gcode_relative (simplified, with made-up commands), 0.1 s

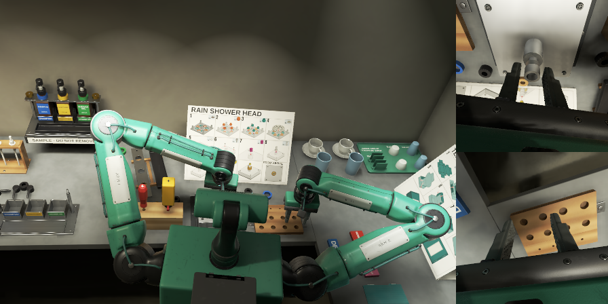R 342 -252 115, 1 0 -100, 0 100 0, 50. L 421 19 121, 25 -1 -97, 7 100 1, 32. Base. Camera -611 53 1306, 73 -3 -69, 5 -99 9

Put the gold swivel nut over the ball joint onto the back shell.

T2 G91 G1 X0.2 Y1.0 Z9.0
